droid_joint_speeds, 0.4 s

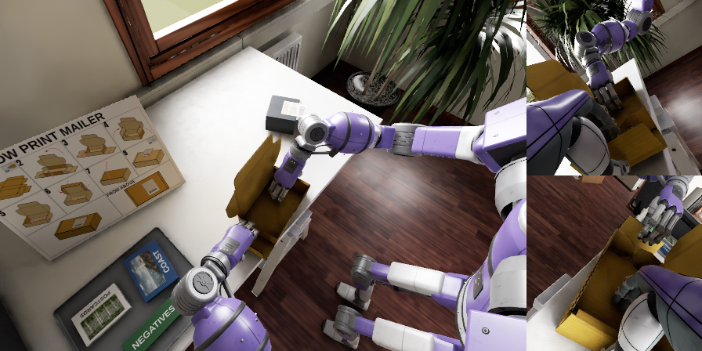R joints 58 32 -34 98 66 -78 -48, 482 -107 758, 5 -5 -100, 15 99 -4, 67, tips 15 6 124, 21 89 124, 4 87 125, -12 82 122. L joints 60 33 -25 85 92 -82 -70, 494 119 800, 0 -31 -95, -1 95 -31, 34, tips 15 -22 124, 21 -71 125, 4 -72 125, -13 -71 122. Torso joints 379. Base. Camera 380 273 1464, 23 -47 -85, -88 -48 3

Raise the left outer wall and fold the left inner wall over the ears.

[0.00, -0.01, 0.00, -0.02, 0.00, 0.01, -0.01, 0.47, 0.000, 0.000, 0.000, 0.000, 0.000, 0.000, 0.000, 0.000, 0.000, 0.000, 0.000, 0.000, 0.05, 0.00, -0.05, -0.05, -0.04, -0.05, -0.02, 0.79, 0.000, -0.011, 0.000, 0.000, 0.018, 0.000, 0.000, 0.020, 0.000, 0.000, 0.022, 0.000, 0.000, 0.000, 0.000, 0.000]
